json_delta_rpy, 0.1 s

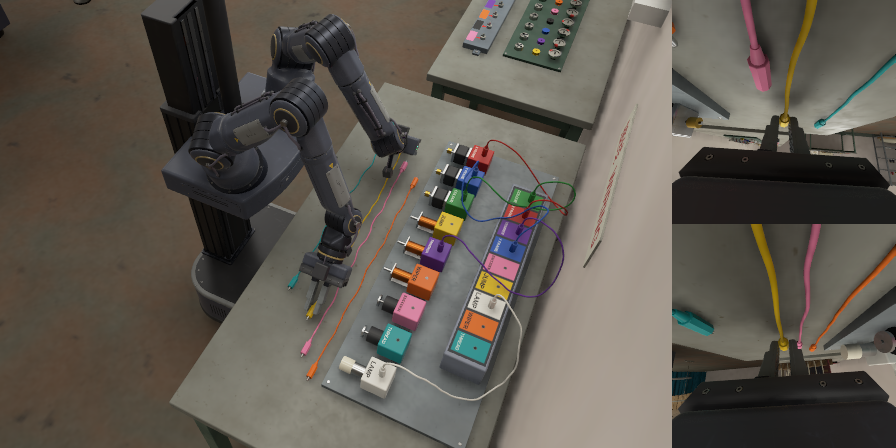R 420 -403 32, 0 -75 -66, 100 -1 2, 14. L 418 207 32, 1 75 -66, -100 0 -1, 14. Base. Camera 762 -991 1262, -26 54 -80, 90 43 0

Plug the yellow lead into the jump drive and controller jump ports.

{"right": {"position": {"x": 0.3, "y": 1.8, "z": 20.1}, "rotation": {"roll": 1.8, "pitch": -1.1, "yaw": -1.1}, "grip": 0.00}, "left": {"position": {"x": 1.2, "y": -2.1, "z": 20.5}, "rotation": {"roll": -1.8, "pitch": -0.7, "yaw": 1.1}, "grip": 0.00}}
